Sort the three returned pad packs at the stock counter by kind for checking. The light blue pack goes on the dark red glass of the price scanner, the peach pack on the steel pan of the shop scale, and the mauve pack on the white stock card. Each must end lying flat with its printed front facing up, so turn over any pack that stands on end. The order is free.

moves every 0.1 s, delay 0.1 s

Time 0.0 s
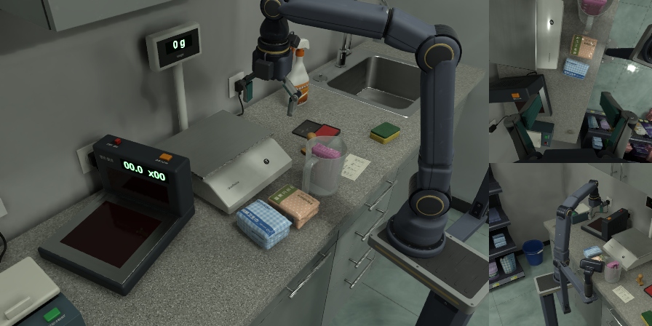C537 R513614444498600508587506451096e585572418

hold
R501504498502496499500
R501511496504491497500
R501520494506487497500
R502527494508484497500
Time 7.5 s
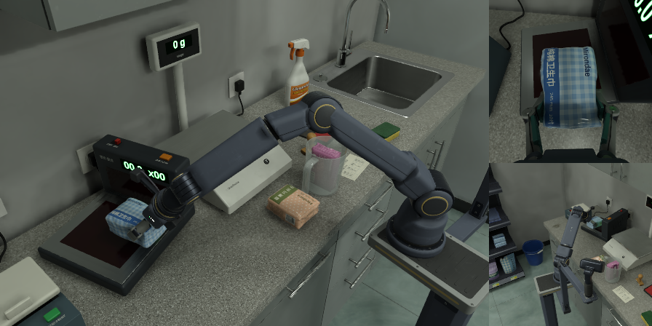C537 R438678418446578533552500585070e534604418

R459513520501494502500
R469518517501495502500
R483519511
R494517505500499501526
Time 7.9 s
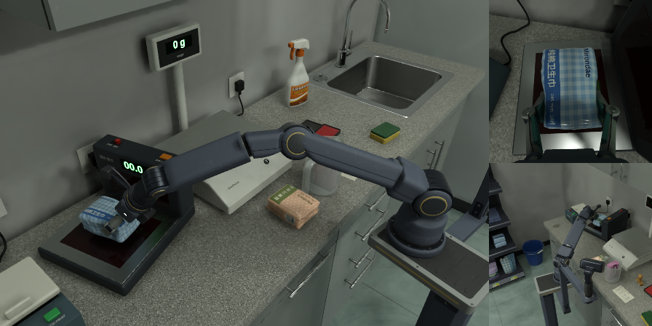C537 R420683426443577529545500589070e525624421

R499510501
hold
hold
hold
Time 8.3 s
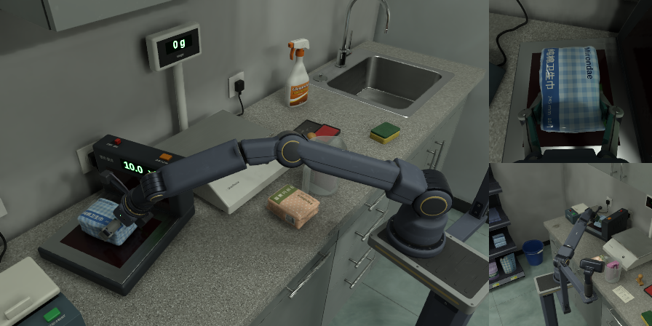C537 R419687427442577528544501590080e524627422

hold
hold
hold
hold
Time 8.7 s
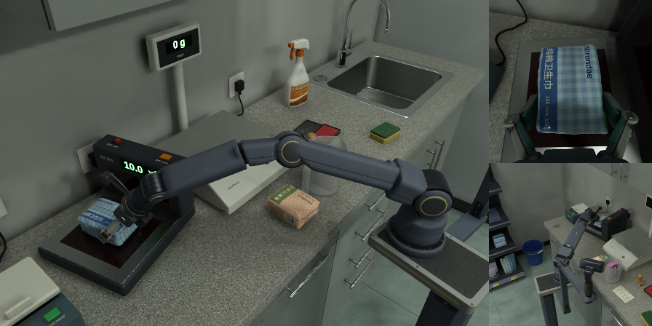C537 R419688427442577528544501590096e524627422

hold
hold
R500484500
R501468499500501500500
R505462498499506498500
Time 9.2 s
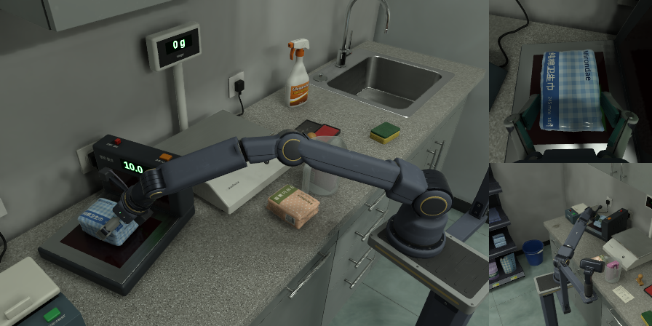C537 R419683427442576528544501590096e524626422

R512465497499513497500
R526474494497523495500
R538484492495531494500
R545491491494535494500
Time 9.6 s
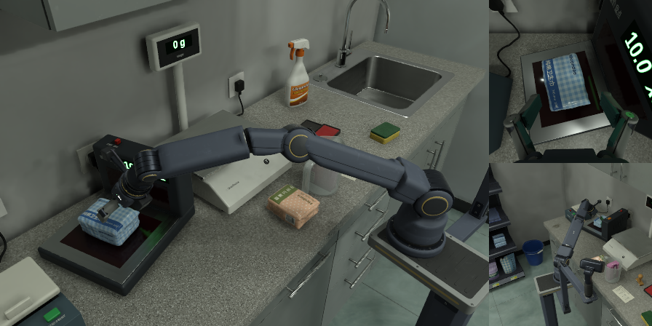C537 R427670425455581538566501575096e526620417

R547495492493535494500
R548497493493535495500
R549498494492536496500
R549500496491536497500
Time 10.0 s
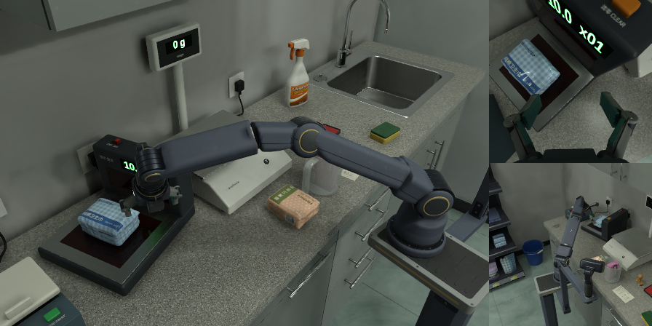C537 R447667421484588545595501532096e529613412

R549501498491535498500
R549502500491535499500
R548502501491536500500
R548503504491536501500
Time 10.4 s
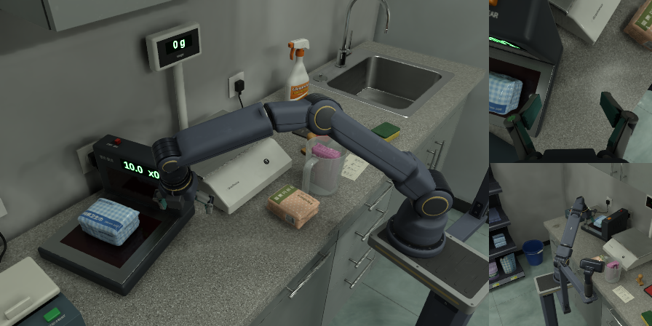C537 R468667420506593535598502480096e536602416

R547503506492535503500
R546504508492535504500
R546505511492536505500
R545505514494536506500
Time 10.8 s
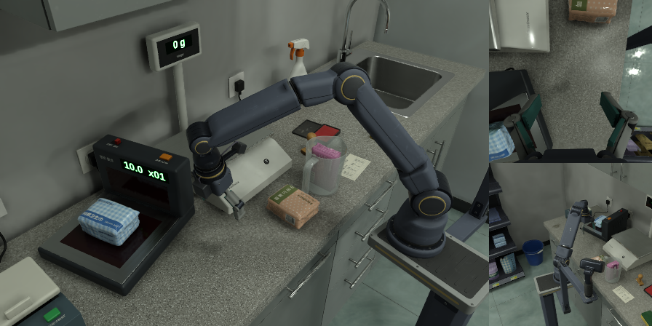C537 R489668423514597518574501433096e548590422

R543505516495535506500
R542506517495535507500
R541507520496535508500
R540507522498534508500
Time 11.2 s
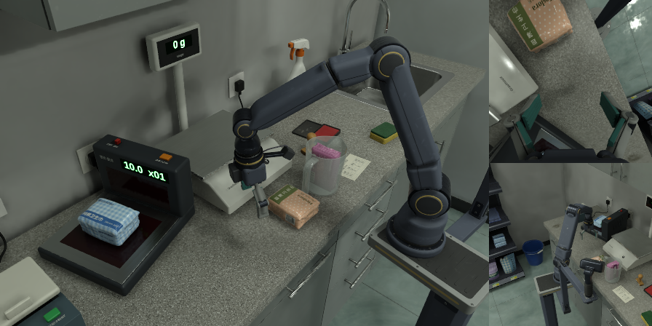C537 R508671430508600503528501404096e566579425

R538508523499534508500
R537509524501534508500
R536510526502534508500
R534512526503533508500
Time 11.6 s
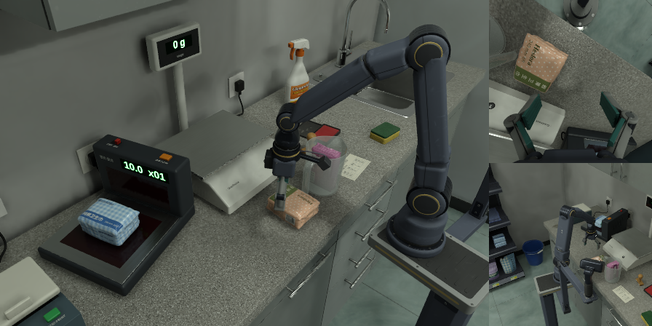C537 R525675440496600502476501403096e582573422

R532514525503532507500
R525517520504528506500
R517518514504522504500
R508516507502512502500
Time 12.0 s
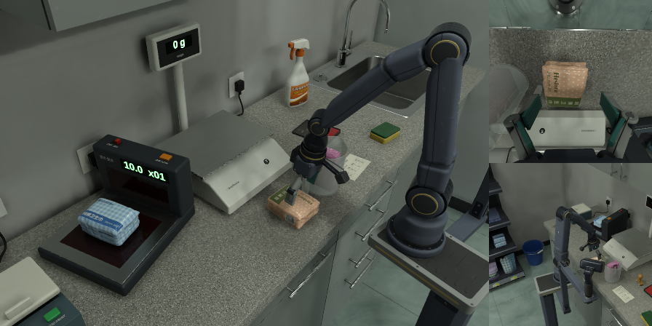C537 R537682450488599510435500424096e590571420

R502513502
R500507500
R500503500
hold
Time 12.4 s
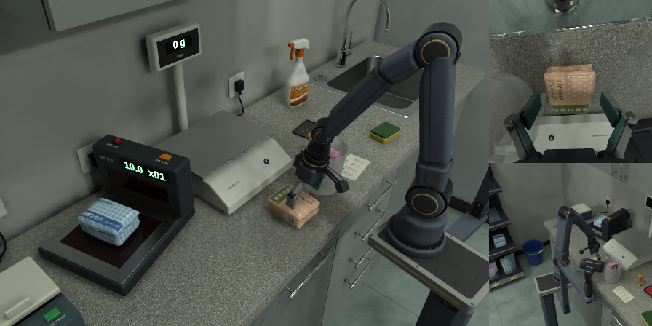C537 R539686451487598512430500429096e587572422

hold
hold
R500505500
R500511500500499500500
R500515500500498500500
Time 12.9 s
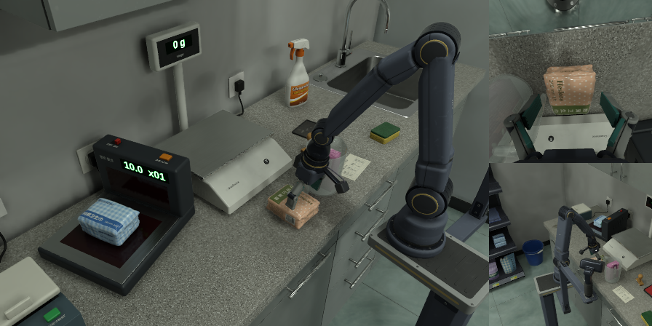C537 R539687451488598512430500428096e586572422

R501517500
R501518500
R500519501
R500518500
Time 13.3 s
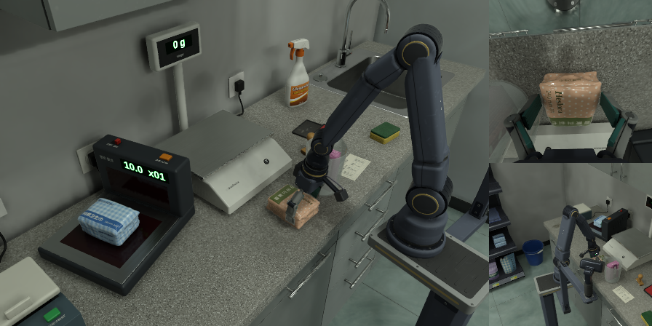C537 R539695451487598512431500427096e579574426

R500514500
R500508500
hold
hold
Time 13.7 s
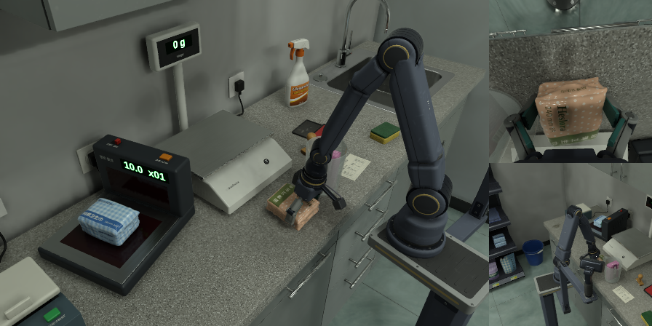C537 R539701451487598512432500427096e573576429

R501501500501500499474
hold
hold
R500500501500500500500
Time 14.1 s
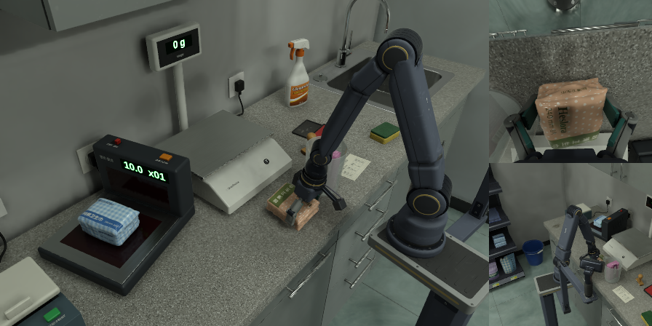C537 R539701451488598512431500427096e572576428

hold
hold
hold
hold
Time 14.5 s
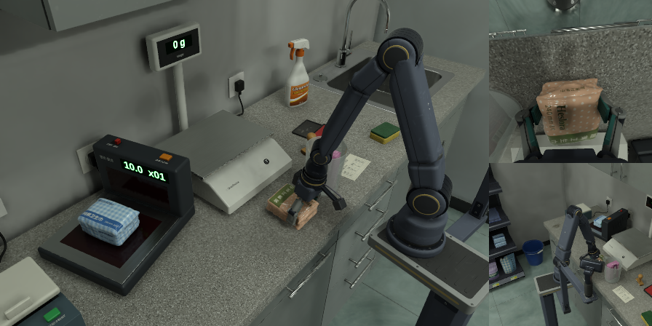C537 R539700451487598512432500427077e573576429

hold
hold
R500498501500500499495
R498483501500501499500
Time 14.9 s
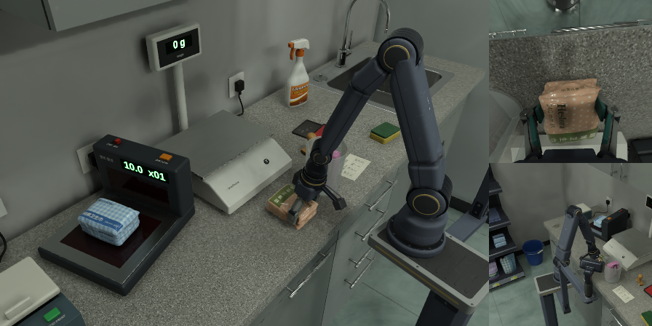C537 R539700451487598512432500427073e573576429

R495467501500502499500
R487457504501503500500
R479453508500503500500
R472456513500503500500
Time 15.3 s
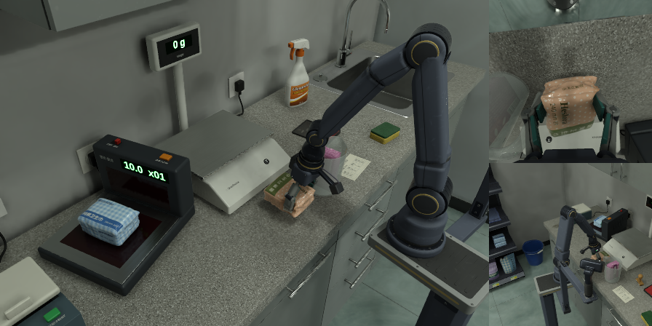C537 R535685452488598513429501429071e583573424

R467461519500504500500
R463467524500504500500
R461473528500503500496
R460480531500503500509
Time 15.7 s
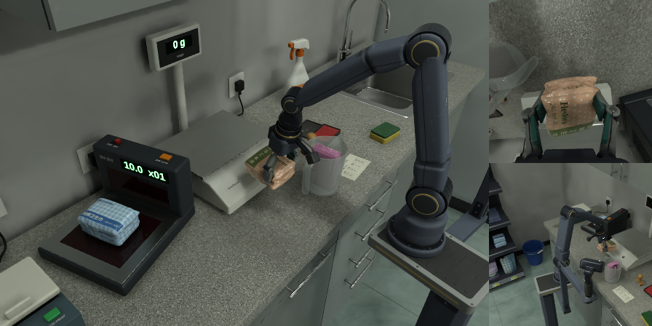C537 R520669461489599513425501433070e583573424

R460484534501504501500
R460489535501504501500
R460493537500503501500
R461497538500503501500
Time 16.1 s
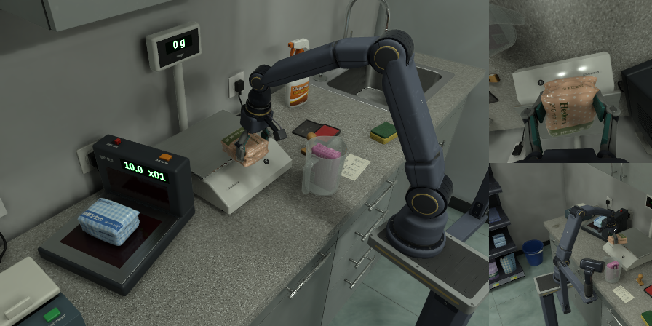C537 R503663477490599513422501438072e570578433

R463500539501504501500
R464505541501504501497
R467510541501503501500
R475518537501503501500
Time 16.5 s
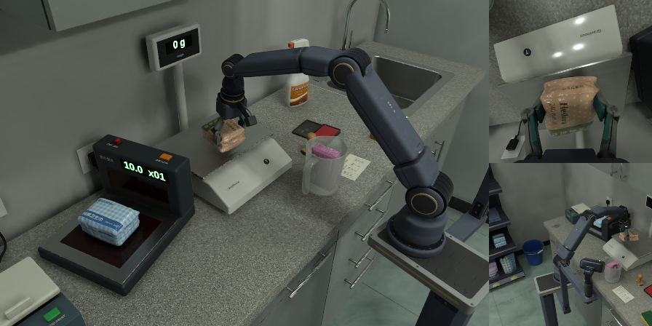C537 R487664494491599514419501442072e555592444

R484523530501503501500
R492522518
R497517508501501501525
R499510502
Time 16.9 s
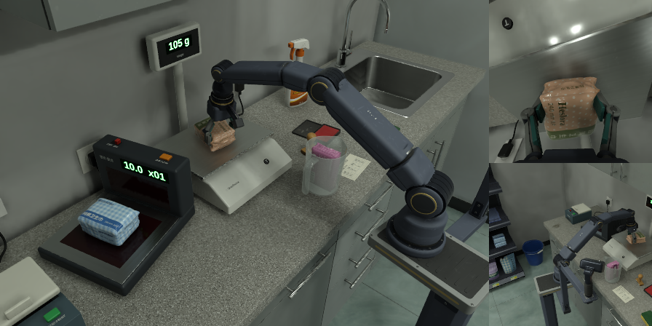C537 R481673505491599514417501444072e546606453

hold
hold
hold
hold
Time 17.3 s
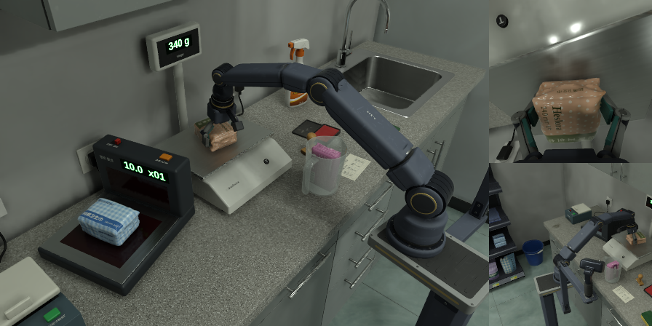C537 R481675505491598515417500445090e546607454

hold
hold
hold
hold
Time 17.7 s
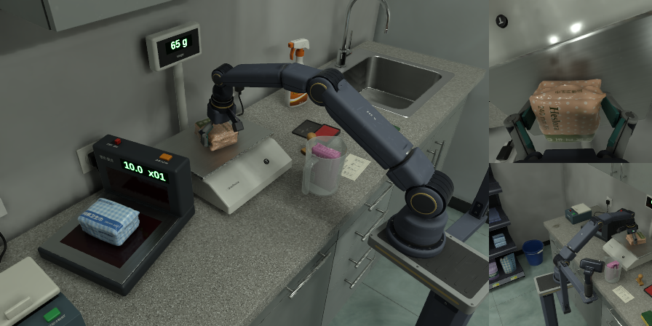C537 R481675505491598515417501445096e546607454

hold
R501484499
R501469499500501500468
R503464499499506499500
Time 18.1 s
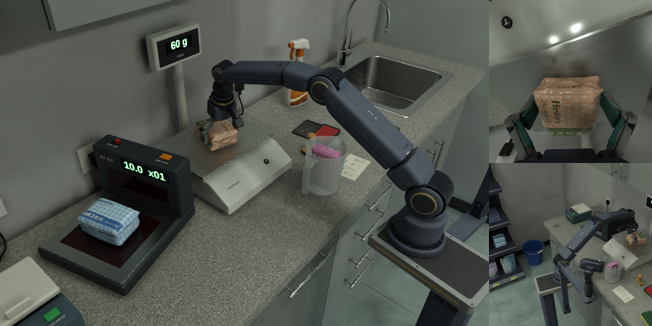C537 R481670505491598515416501445096e546606453

R507467498497514498500
R517472495495523498500
R526479493494531498500
R531485492493534498500
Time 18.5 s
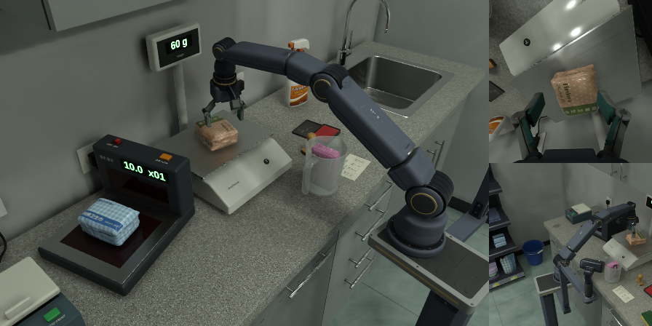C537 R487657503496599511405500469083e547604452

R534489492492534499500
R535491492492534500500
R534493491493533501500
R534495491493533501500
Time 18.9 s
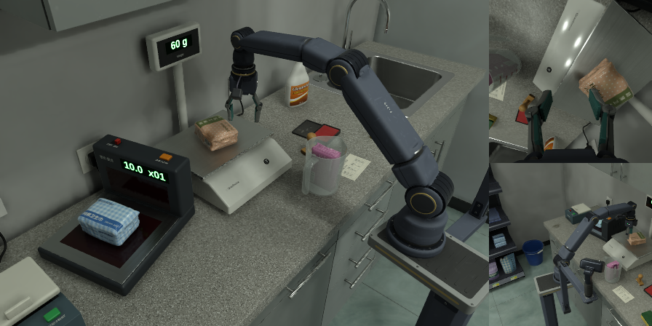C537 R501652499500600501402500521064e555594449

R535495492493534502500
R535496492493534503500
R534497491494533504500
R534498491495534505500
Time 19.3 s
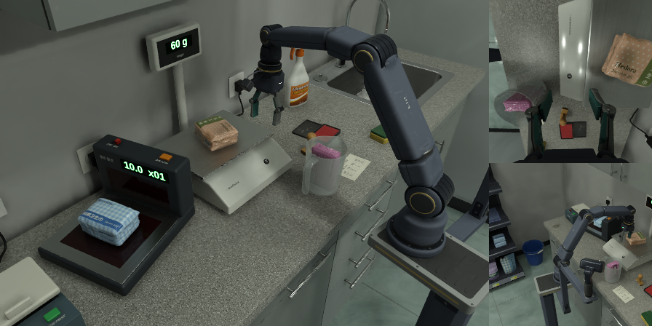C537 R517650495493599492425500567064e566584444

R534499492496534506500
R535500492496533506500
R535501492497533506500
R534502492498533506500
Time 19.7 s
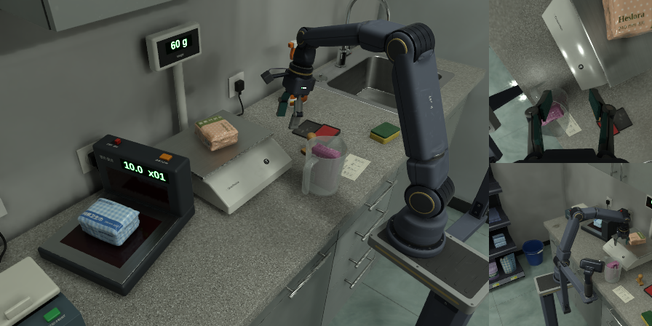C537 R532650492479598493468500595064e579576435

R534503493499533507500
R534504493500534507500
R533506493501533506500
R532510493502532506500
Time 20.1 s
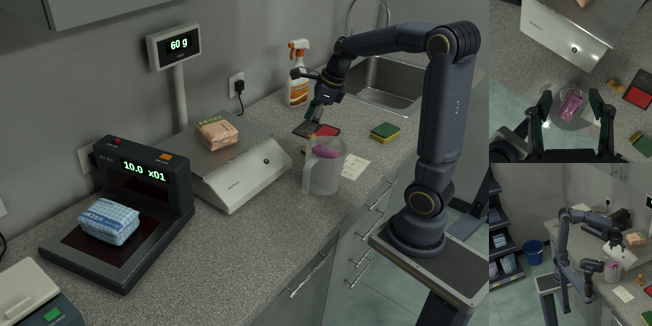C537 R547651488468595507520500598064e593571423

R530513494502532506500
R523515496502528505500
R514516498502522503500
R507515499502512501500
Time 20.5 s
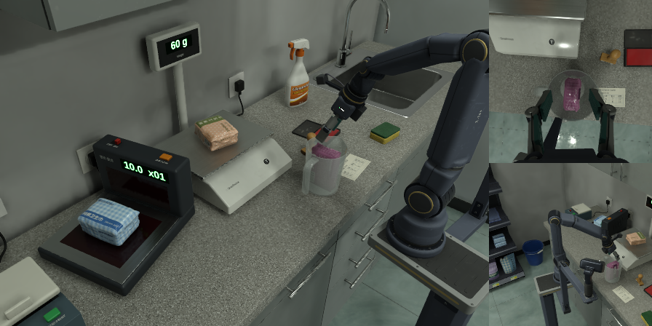C537 R558657486467591524560501580064e605570413

R502512499501504500500
R500508500
R500504500
R500501500
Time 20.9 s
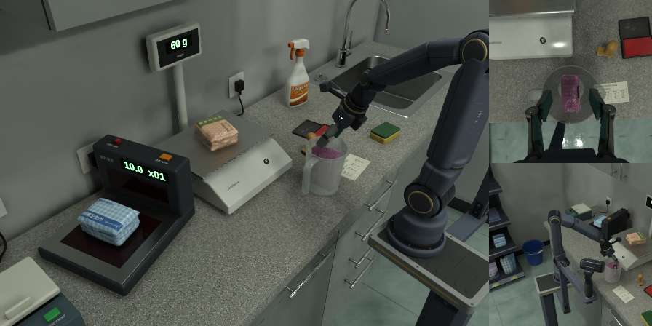C537 R559662486468591528566500575064e604570413

hold
hold
R499506500
R499512500
R500517500
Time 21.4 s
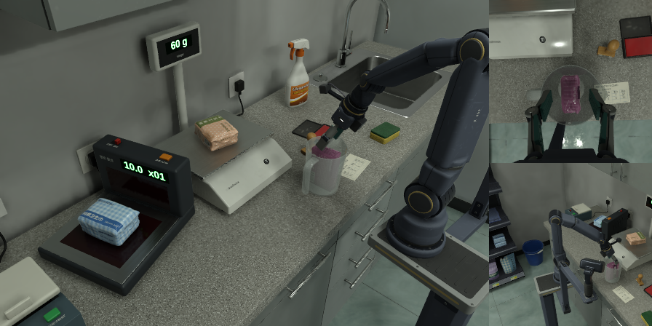C537 R559664486468591528566500575064e604570414

R500519500
R500519500
R500516500
R500509500
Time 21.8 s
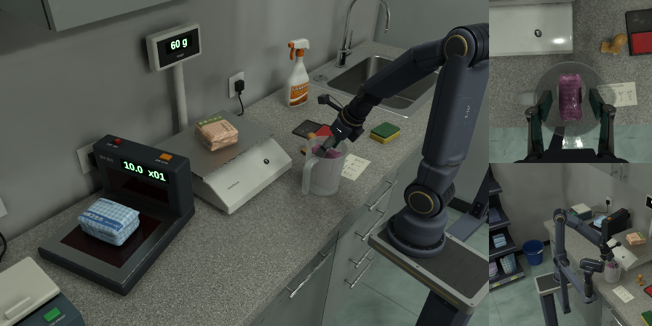C537 R559672486468591528566500575064e599570418

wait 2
R500500500500500500460
R500500500500500500460
R500500500500500500460
hold
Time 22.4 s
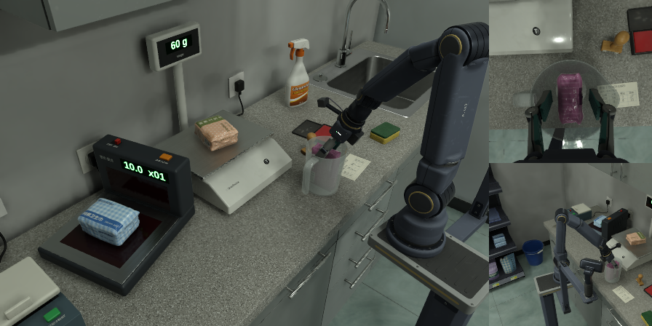C537 R559673486468591528566500575064e598570420

hold
R500500500500500500461
hold
hold
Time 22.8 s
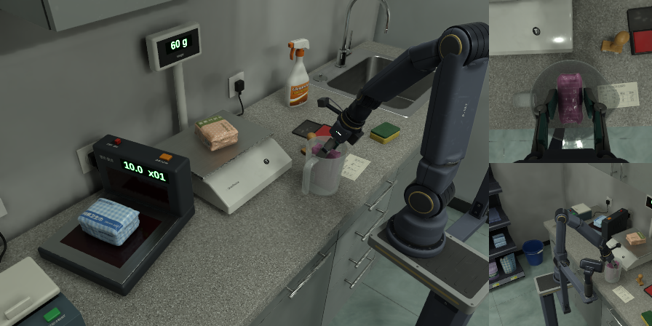C537 R559673486468591528566500575041e598570420

hold
hold
hold
hold
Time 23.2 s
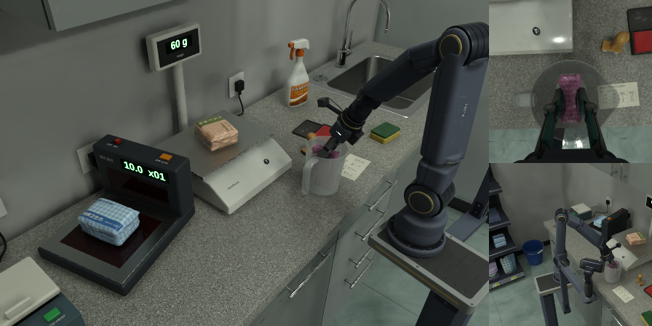C537 R559673486468591528566500575025e598570420

R500500500500500500496
hold
hold
hold
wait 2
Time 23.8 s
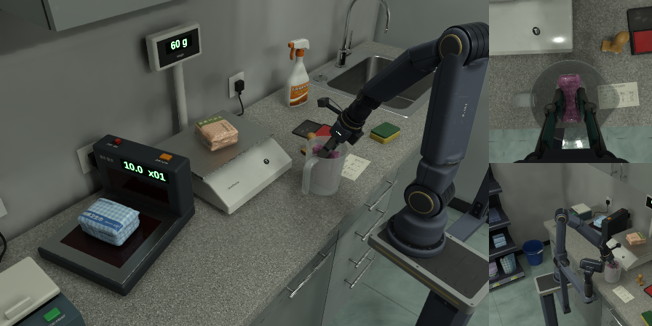C537 R559673486468591528566500575023e598570420

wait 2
R500496500
R499481499499500500500
R499464499
R500452500
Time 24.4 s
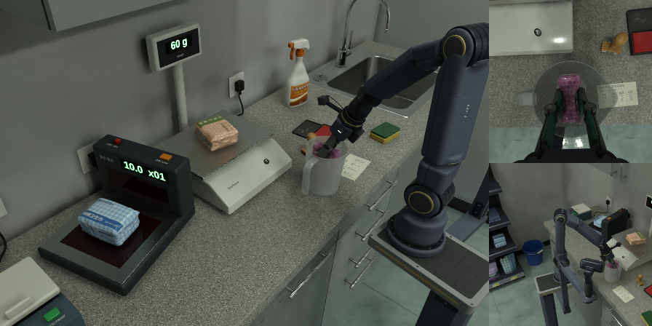C537 R559670485468591527566500575023e600570418

R501447501
R501447501
R501448502500499500500
R506453509502494498500
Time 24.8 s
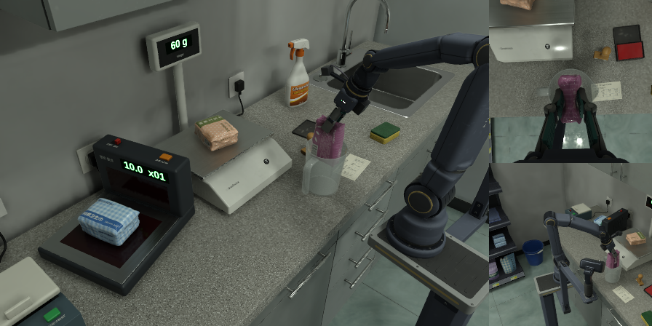C537 R559647486468591527566500575023e609571407

R512461518504488497500
R520478528505485497500
R527495536506483496500
R529509539507483497500
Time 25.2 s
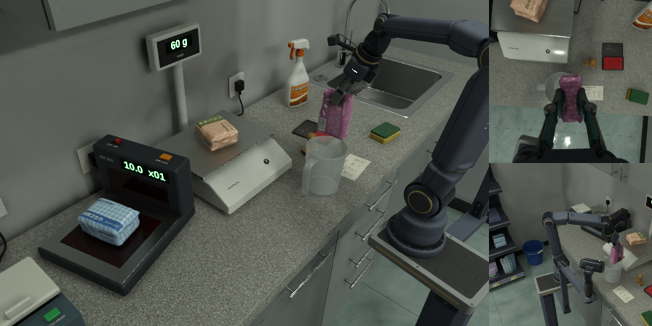C537 R565631493468591527554494584023e609571408

R528518537508483497500
R526525534508483497500
R524531532508483498500
R521538527508483498500
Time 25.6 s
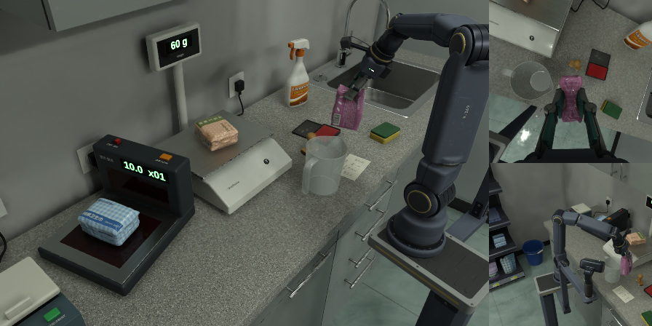C537 R577638509465589528530483594023e600570420

R517542522508484498500
R513545516508483499500
R509547512508483500500
R505545507508485500500
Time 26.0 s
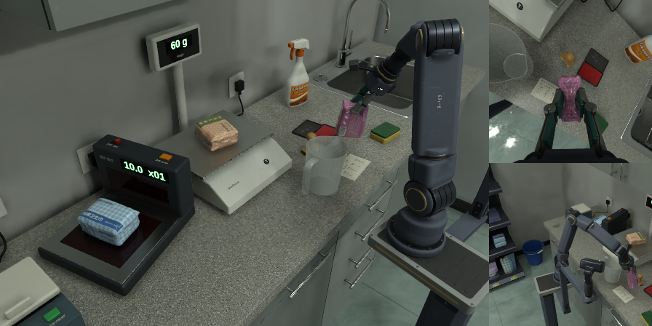C537 R585656519459587528505472596023e592574438

R503540502507487500500
R502529493504492500500
R502520485
R503515479
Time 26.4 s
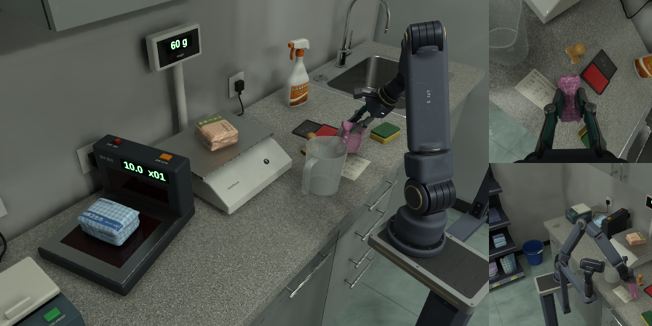C537 R587673520453584528488463592023e592579449

R504514475
R504516474
R503518476
R503522478
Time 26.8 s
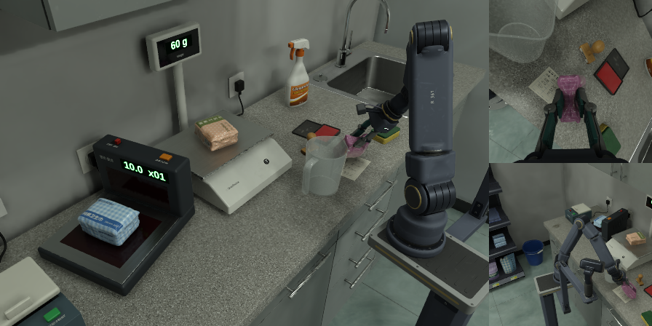C537 R588680509453584528488462592023e594578447

R503524480
R502526483
R502526487
R501522491
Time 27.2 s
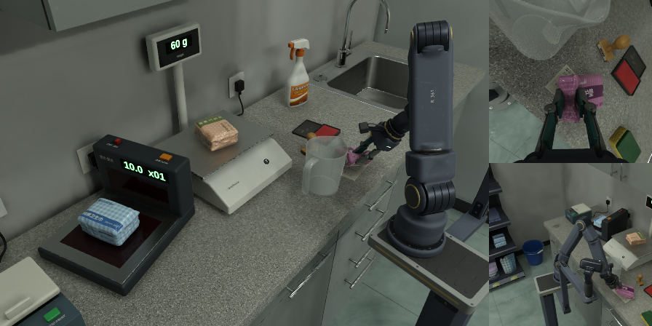C537 R589690500453584528488462592023e595579451

R501517494499500499519
R501510495
R501504495
R500501495
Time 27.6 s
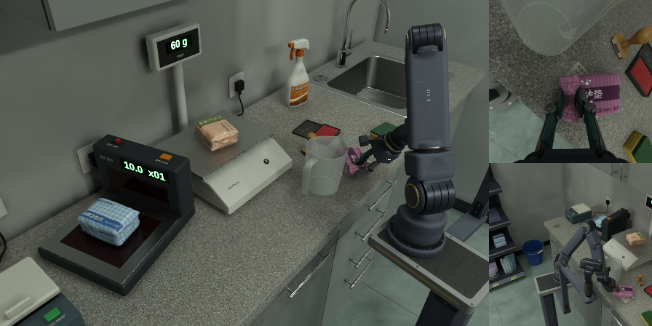C537 R590697497454584528488462592022e596582456

R500501496499500500521
hold
hold
R500501501
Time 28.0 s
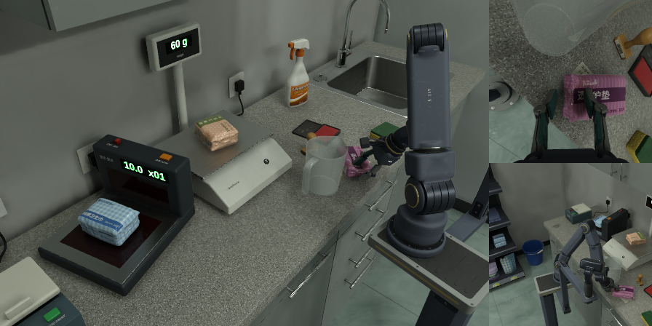C537 R590697495454584528488463592049e596582455

hold
hold
hold
hold
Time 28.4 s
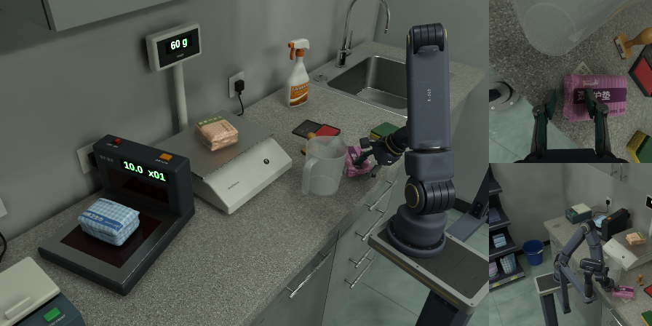C537 R590698495454584528488463592049e596582455

hold
hold
R501488495
R502476491
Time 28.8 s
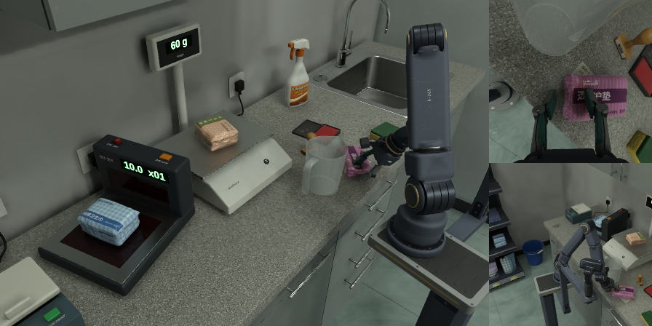C537 R590697495454584527487463592049e596582455

R504467492
R506462495
R506461496
R506465496
